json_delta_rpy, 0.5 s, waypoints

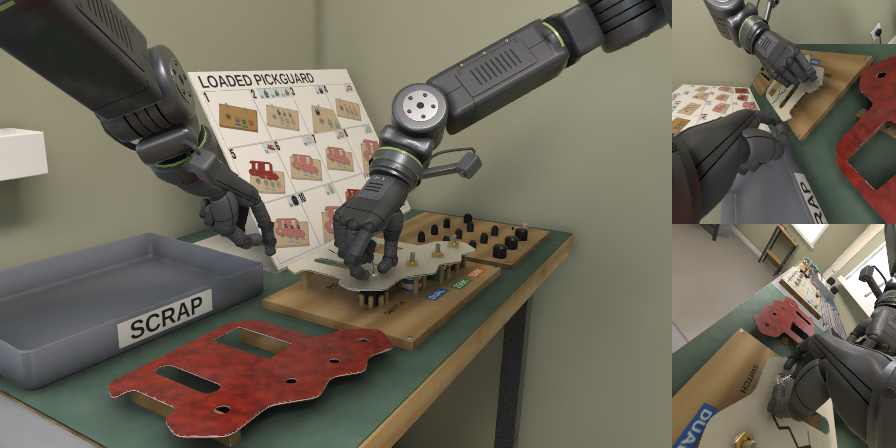R 431 42 31, -1 5 -100, -25 97 5, 12, tips 14 22 91, 15 57 92, 5 36 62, -8 33 55, -18 32 50. L 496 190 66, 13 4 -99, -27 96 0, 0, tips 28 -66 80, 24 -92 102, 5 -33 54, -8 -32 50, -19 -32 46. Base. Camera -68 461 273, 78 -57 -26, -59 -81 1

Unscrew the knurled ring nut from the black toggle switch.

{"right": {"position": {"x": 2.6, "y": -1.8, "z": -1.0}, "rotation": {"roll": 0.9, "pitch": 0.2, "yaw": -21.4}, "grip": 0.09, "thumb": {"thumb_x": 0.0, "thumb_y": 4.2, "thumb_z": -1.1}, "index": {"index_x": 0.0, "index_y": -3.1, "index_z": -1.0}, "middle": {"middle_x": 0.0, "middle_y": 0.0, "middle_z": 0.1}, "ring": {"ring_x": 0.0, "ring_y": 0.8, "ring_z": 0.5}, "little": {"little_x": 0.1, "little_y": 0.0, "little_z": 0.2}}, "left": {"position": {"x": 0.1, "y": 1.0, "z": -0.3}, "thumb": {"thumb_x": 0.0, "thumb_y": -0.2, "thumb_z": -0.2}, "index": {"index_x": -0.1, "index_y": 0.9, "index_z": 0.2}, "middle": {"middle_x": 0.0, "middle_y": 0.0, "middle_z": -0.1}, "ring": {"ring_x": 0.0, "ring_y": -0.1, "ring_z": -0.1}, "little": {"little_x": 0.1, "little_y": 0.3, "little_z": 0.5}}}
